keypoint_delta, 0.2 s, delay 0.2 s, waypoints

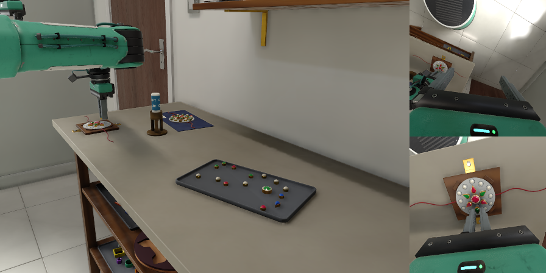R -369 331 1226, 0 100 0, -55 1 83, 11. L -664 62 1260, 0 100 0, -74 0 67, 110. Base. Camera 1174, 0 32 95, 100 0 0

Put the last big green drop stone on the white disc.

R500505500498500504503500497 L500500500 B500500501
